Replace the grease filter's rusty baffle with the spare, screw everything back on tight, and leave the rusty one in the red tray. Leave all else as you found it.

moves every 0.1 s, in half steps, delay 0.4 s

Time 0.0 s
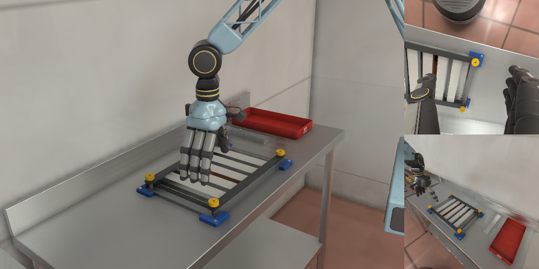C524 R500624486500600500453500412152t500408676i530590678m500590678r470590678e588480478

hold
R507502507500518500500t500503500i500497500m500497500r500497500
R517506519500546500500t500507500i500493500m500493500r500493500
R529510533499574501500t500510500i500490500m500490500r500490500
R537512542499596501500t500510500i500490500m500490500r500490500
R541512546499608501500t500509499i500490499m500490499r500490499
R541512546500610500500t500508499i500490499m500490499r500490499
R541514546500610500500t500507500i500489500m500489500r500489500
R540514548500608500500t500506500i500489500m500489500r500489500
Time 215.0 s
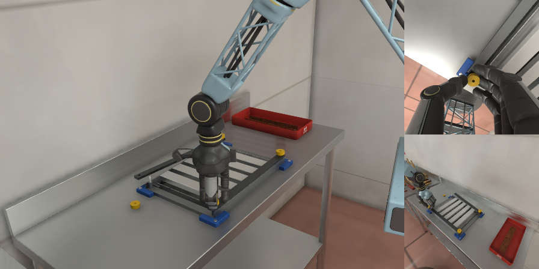C524 R501652481501600503519497598022t500480675i530512676m500526679r470514676e565493443

R498500504501608499500
R501500504500608500500t500507498i500501500m500490497
R501500504501606501500t500505498i500502500r500502500
R501500504500602500500t500503499m500491498r500502501e487532452
R501500504500590500500t500502499i500503501m500492498r500503501
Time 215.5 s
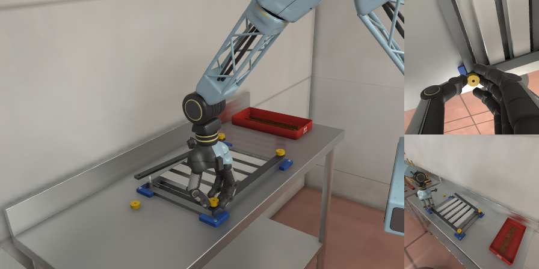C524 R500652481504600501592496540022t500480676i530513677m500526679r470514676e561499431

R501500504500574500500t500504498i500501500m500490497r500501500
R501500501500544500500t500506498
Ri500499500m500489497r500499500
Rt500510496i500497499m500487496r500497499
Rt500512496i500496499m500486496r500496499
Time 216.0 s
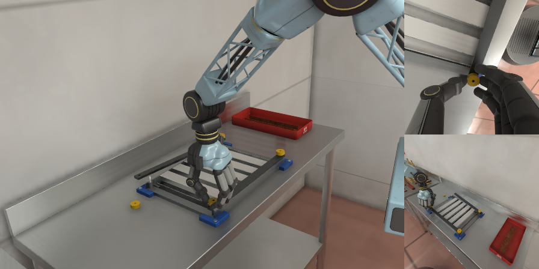C524 R500652482503600498588496452023t500479676i530515677m500526679r470517677e558507419

hold
Rt500510497i500499500m500487496r500499500
R500498500t500504498m500494498
R501494499t500499500i500501500m500499500r500501500
R501494499500498500500i500502500m500501500r500502500
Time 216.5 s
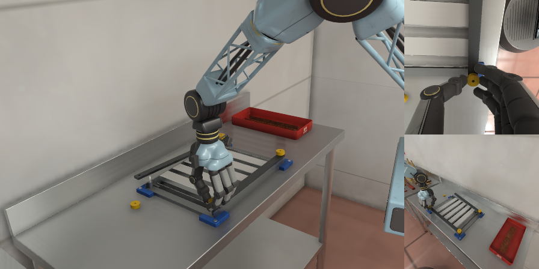C524 R500652482503600497577496436022t500480676i530513676m500526679r470515676e557508417

Rt500499500i500503500
R501498499500480500500r500503500
R501500499500450500500t500499499i500503500m500502499r500503500
R501498499500424500500t500494500i500507501m500505500r500507501
R500500497500406500500t500491499i500511501m500506499r500509501
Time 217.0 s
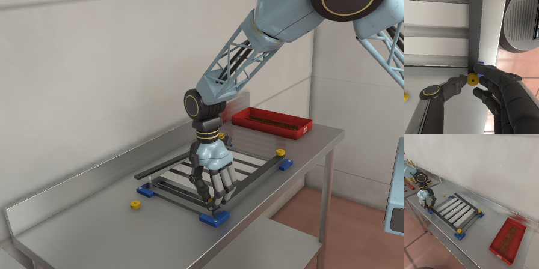C524 R500651482503600498577496437025t500478676i530513676m500527679r470515676e558508417

R500500497500398500500t500491499i500510501m500503499r500509501
R501498499500394500500t500496500i500507501m500500499r500506501
R501498499500392500500i500504501m500498500
R502500496499392501500t500501500m500497500
R501500499499392501500m500497500
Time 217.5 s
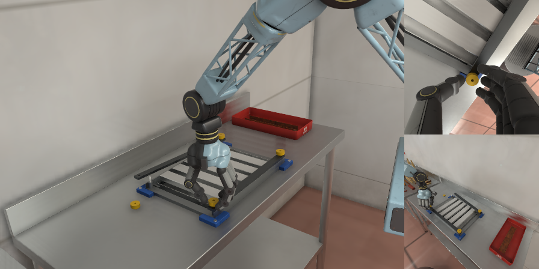C524 R500651482504600500599496489037t500471676i530522677m500532678r470523677e559504423

R503498500500392500500t500501500r500501500
R503498500500392500500
R501500499500392500500
R503500500500392500500
R503498500497394500500
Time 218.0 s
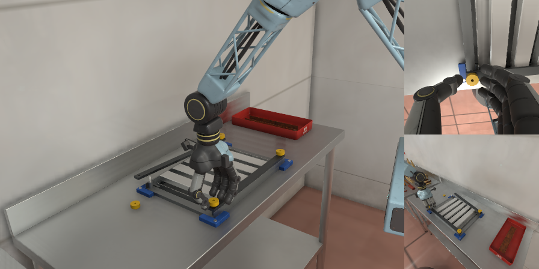C524 R500651482503600503566496575036t500469676i530528678m500529678r470527678e563497435

R503498500497394500500
R503500503499396501500
R503500500500396500500
R501500501500396500500
R500500503499396499500
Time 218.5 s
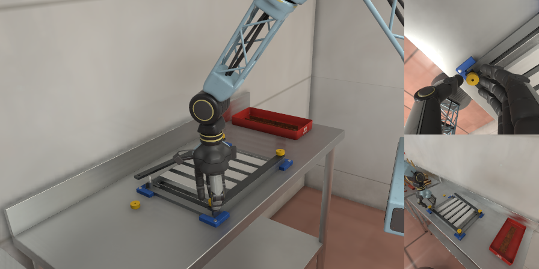C524 R501651481500600503475497597035t500470676i530528678m500528678r470528678e567491449

R501498504497398500500
R501498501499398501500
R501500501499396501500
R500500500500396500500e504502550
R500500503499396499500
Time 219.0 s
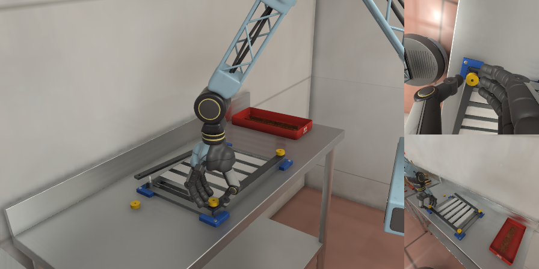C524 R501651482497600502407497537035t500470676i530528678m500528678r470528678e570489463

R499500501499396499500
R498500504500396500500
R497500503499396501500
R500500500499394501500
R499500501499392499500
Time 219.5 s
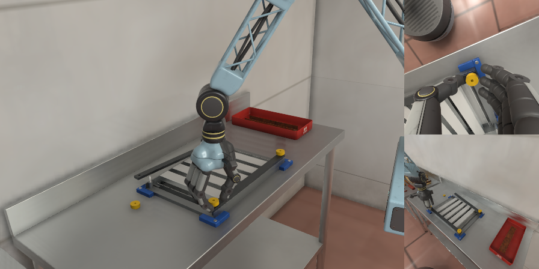C524 R501651482498600498415497448035t500470676i530528678m500528678r470528678e572489477

R499500501500392500500
R497500500500392500500
R500500500499392501500
R499500499499392499500
R499502499499392499500
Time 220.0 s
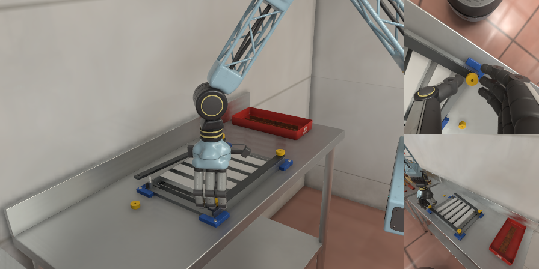C524 R501651482500600497493497400035t500470676i530528678m500528678r470528678e573492492

R497500500500392500500e502522541
R499500499499392501500
R500500497499392501500
R500500497500400500500
R501500499500412500500
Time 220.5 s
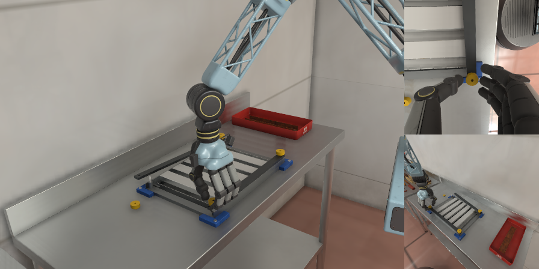C524 R500651482504600498579496438035t500470676i530528678m500528678r470528678e574497505

R500500497500436500500
R500500500500470500500
R500500500500492500500
hold
hold
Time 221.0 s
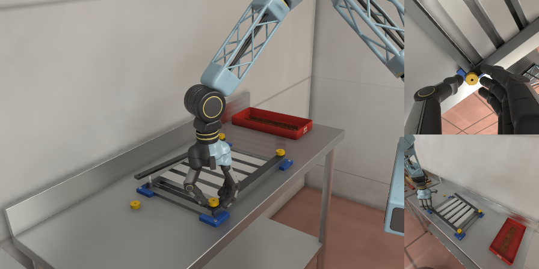C524 R500651481504600501598496521035t500470676i530528678m500528678r470528678e575503516

Rt500503500i500496500m500497500r500497500
R500502500500502500500t500507500i500495500m500494500r500494500
Rt500505500i500495500r500496500
R500504500500502500500t500505500i500495500m500496500r500496500
Rt500505500i500495500m500501500r500496500
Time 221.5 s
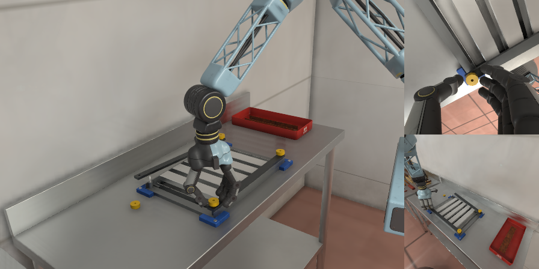C524 R500651481504600501596496528035t500470676i530528678m500528678r470528678e575504518

R500502500500502500500t500499500r500496500
R500502500t500502500i500499500m500498500r500500499
R500502500500506500500t500506498i500498499m500493499r500499499
R500500500500532500500t500513496i500495498m500491498r500496499
R499500501500560500500t500514495r500495499
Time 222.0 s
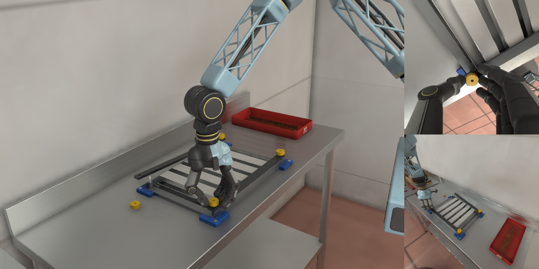C524 R500651481504600501596496527026t500476676i530520678m500526678r470521678e575504517

R500500503500586500500t500514495i500495498m500490497r500495499
R501500504500600500500i500496499m500489497r500496499
R503500503500608500500m500488497
R503500503500608500500
R504498502500608500500
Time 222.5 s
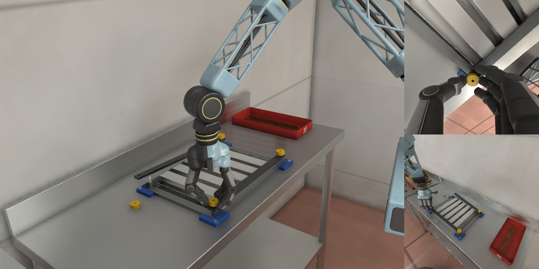C524 R500652481504600500600496498023t500479675i530515676m500525678r470517676e574503515

R504500502500608500500i500499500m500487496r500499500
R504500502501610499500
R504498502501610499500
R506500500501608499500
R506500500500608500500
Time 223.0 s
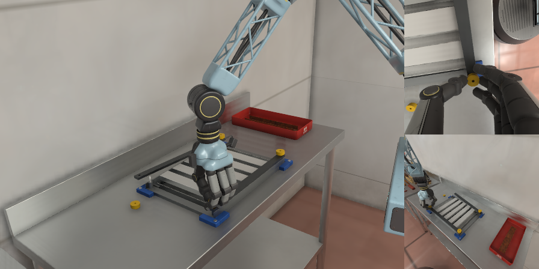C524 R500652482502600497556496417022t500480675i530512676m500525679r470514676e574497504

R504500499500608500500
R506500498501608499500
R504498496501608499500
R504500496503608500500t500511496m500485496
R504500496501606499500
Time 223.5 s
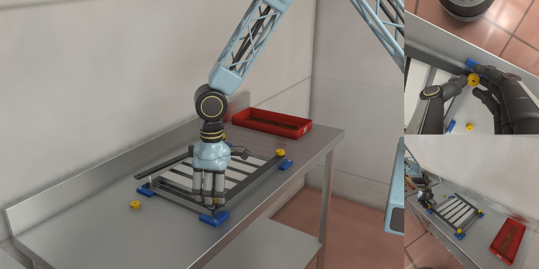C524 R501652483499600496463496407022t500480675i530511676m500526679r470513676e573492491

R502500496501604499500
R502500496501604499500
R500498494501604499500e490498431
R499500496501604499500
R499500496501604499500
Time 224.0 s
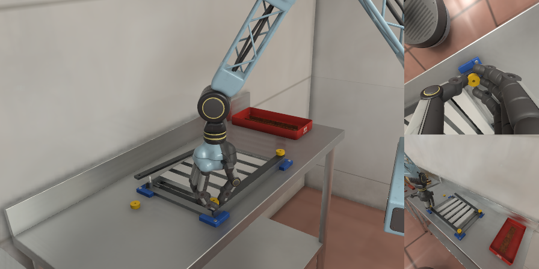C524 R502652482497600499403497477022t500481675i530511676m500526679r470513676e572489476

R497500497501604499500
R497500497500604500500
R497500497500604500500
R497500500501604499500t500510497
R496500498501606499500
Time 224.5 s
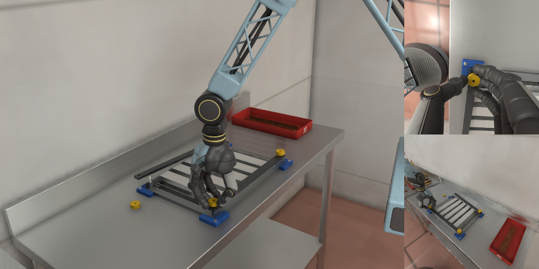C524 R502652481498600502424497565022t500481675i530511676m500526679r470513676e569489461

R497500500501608499500
R497500503500608500500t500508497m500486496
R497500503500608500500t500507498i500501501m500488497r500501501
R497500503500608500500t500505498i500502501r500502501
R497500503501608499500t500505498i500502501m500489497r500502501
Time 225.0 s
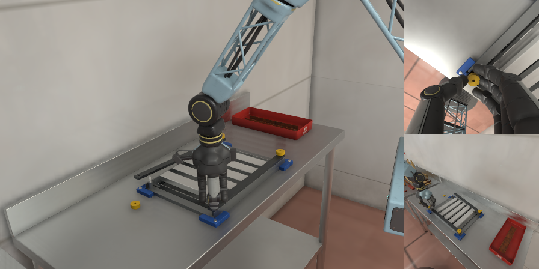C524 R501652481501600503508497600022t500481675i530511676m500526679r470513676e566492446

R498500504501608499500t500503499i500502501m500490498r500502501e482530444
R498500504501608499500t500503499i500502501r500502501
R498500504500608500500
R501500504500606500500t500503499i500502500m500492497r500502500
R501500504500602500500t500502499
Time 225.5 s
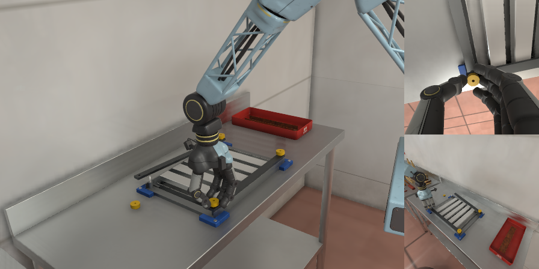C524 R500652481504600502586496550023t500479676i530513676m500526679r470515677e562498433

R501500504501592499500i500502500m500493498
R501500504501578499500t500504499i500501500m500491498
R500500503500546500500t500508498i500498500m500489497r500498500
Rt500512496i500495499m500486496r500495499
R499500501500502500500t500513495
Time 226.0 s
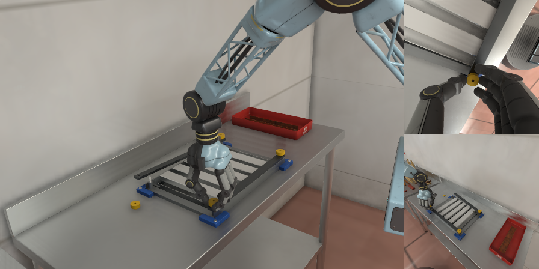C524 R500652482503600498591496460024t500478676i530515677m500525679r470517677e558505421

R500500500t500510496m500487496r500497499
Rt500507498i500501500m500489497r500501500
Rt500504499m500492498
R501496499t500501499i500501500m500497499r500501500
R501494499t500500499m500501500
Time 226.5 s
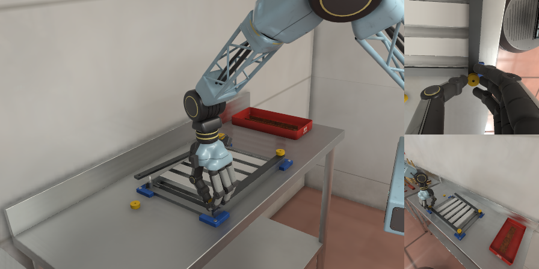C524 R500652483503600497576496436022t500480676i530512676m500526679r470513677e557508418

R501496499500498500500
R501498499500492500500t500500499i500501500m500501500r500501500
R501500499500466500500m500501500r500502500e505492506
R501498499500436500500t500498500i500504500m500503500r500504500
R500498497500412500500t500494500i500510501m500505499r500509501
R500500497499402501500t500491500i500513501m500505499r500511501
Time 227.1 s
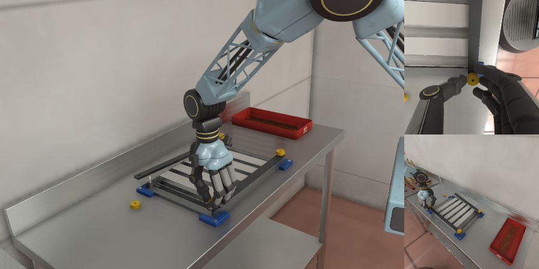C524 R500651482503600498577496436025t500478676i530513676m500527680r470514676e557508417

R500500497499396501500t500491500i500511501m500502499r500509501
R501498499500394500500t500496500m500499499
R501498499500392500500t500499500m500497500
R503500497500392500500t500502500m500497500
R501500499499392501500r500501500
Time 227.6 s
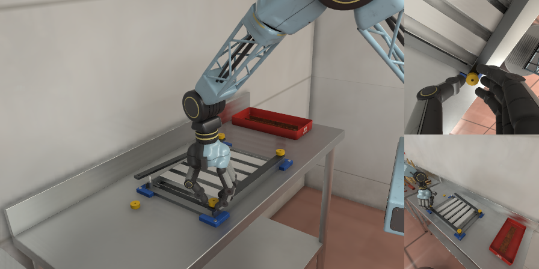C524 R500651482504600500599496489035t500473676i530521677m500531679r470522677e559503424

R501498499499392501500
R503498500500392500500
R503500500500392500500
R503500500500392500500
R501498501499392501500
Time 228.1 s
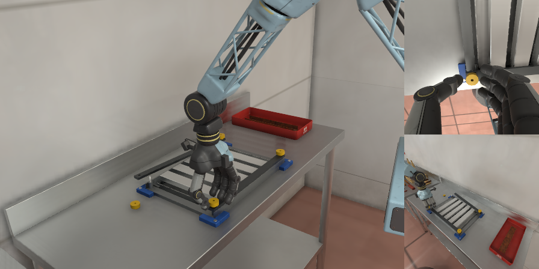C524 R501651481503600503566496575036t500469676i530527678m500529678r470527678e563496436

R503498500497394500500
R503500500499396499500
R501500501500398500500
R501500501499398501500
R503498503497396500500e510494553
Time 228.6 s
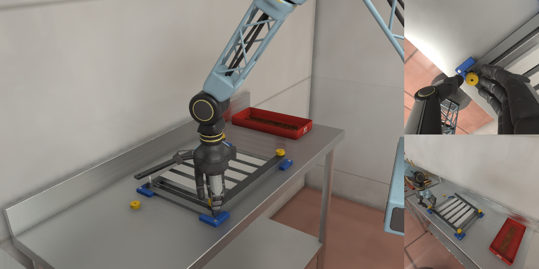C524 R501651481499600504475496597035t500470676i530527678m500529678r470528678e567491450

R501500504499396499500
R500500500500396500500
R500500503499396501500
R500500503499396501500
R500500503500396500500
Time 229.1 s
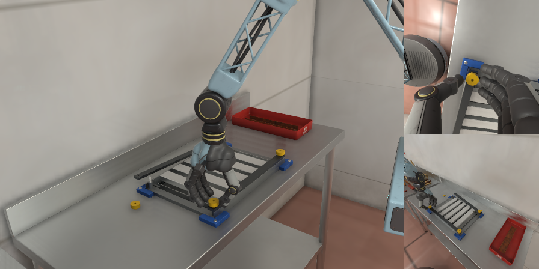C524 R501651482497600501407497538035t500470676i530527678m500529678r470528678e570489464

R499500501500394500500
R499498501499392499500
R500500503497392500500
R499500501499392501500
R499500501500392500500
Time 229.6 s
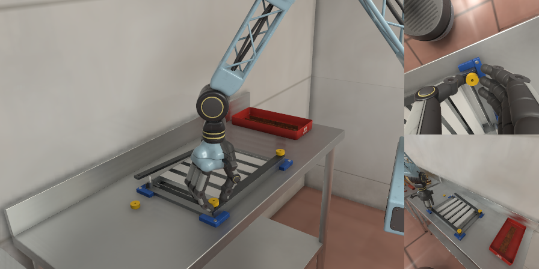C524 R501651482497600499415497448035t500470676i530527678m500529678r470528678e572489478

R497500500500392500500
R499502499499392499500
R499500501499392501500
R499500499499400501500
R499500499500410500500
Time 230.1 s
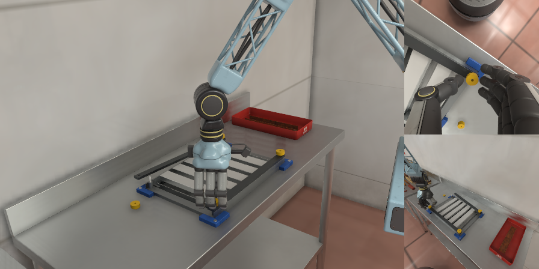C524 R501651482500600497495497400035t500470676i530527678m500529678r470528678e574492492

R499500499500436500500
R500500500500470500500
hold
hold
hold
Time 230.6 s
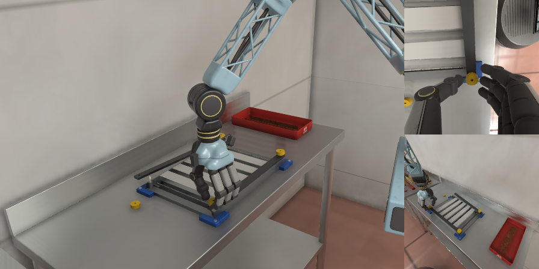C524 R500651482503600498576496435035t500470676i530527678m500529678r470528678e574497505

Rm500499500
Rt500504500i500497500m500496500r500497500
R500502500t500505500i500496500m500494500r500494500
R500504500500502500500t500505500r500496500
R500504500t500505500i500496500m500494500r500496500
R500504500500502500500t500505500i500496500m500500499r500496500
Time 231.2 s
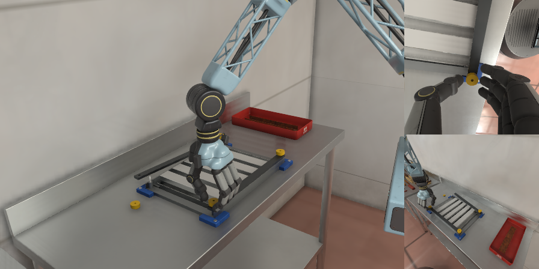C524 R500651482503600498584496446035t500470676i530527678m500528678r470528678e574498507

Rt500501500i500496500
R500502500500502500500t500501500i500501500m500497499r500501500
R500502500500506500500t500505498i500499500m500493499r500499500
R500502500500526500500t500511496i500497499m500491498r500497499
R500502500500550500500t500514494i500494498m500490497r500494498
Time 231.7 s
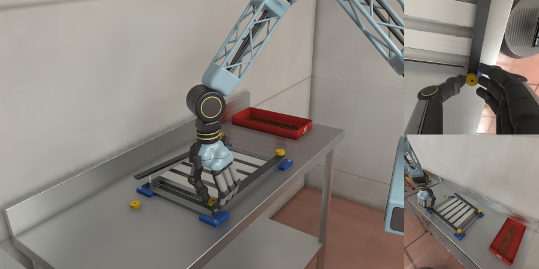C524 R501652482503600498583496445025t500476676i530522678m500524679r470522678e574498507

R501500501500578500500t500513495
R504500502500598500500m500489497
R504500502500608500500m500488497
R504500502500608500500i500499500
R503500500501608499500r500499500
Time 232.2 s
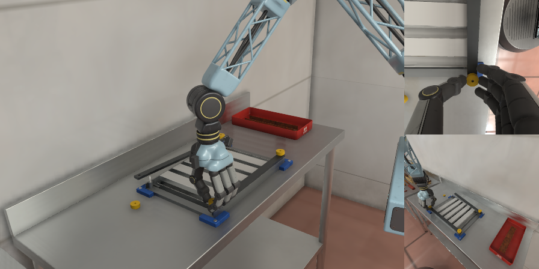C524 R500652482503600497572496431022t500478675i530518677m500524678r470518677e573497505

R504500499501608499500
R504500499501608499500
R504500499500608500500
R506500498500608500500e494488433
R504500496501608499500
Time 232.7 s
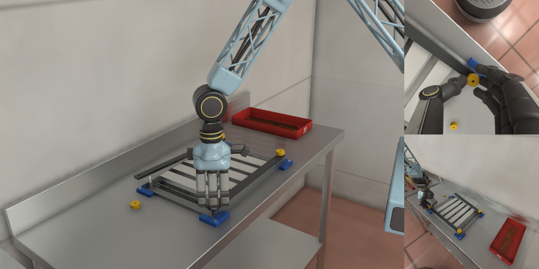C524 R501652482500600496488496401022t500479675i530515676m500525678r470515676e573493493

R504500496501606499500i500499500m500486496
R502500496501604499500
R502500496501602499500
R500500494501604499500
R500500494501604499500
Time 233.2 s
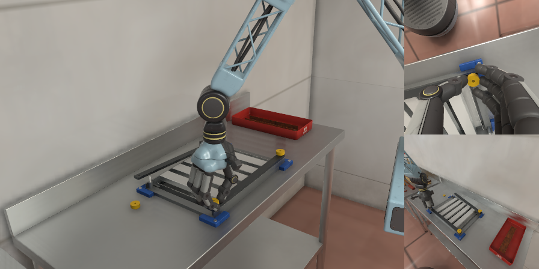C524 R502652482497600497411496454022t500480675i530515676m500526679r470515676e571489477

R499500496501604499500
R499502496501604499500
R499502496501604499500
R497500497499604499500
R496500498499606499500
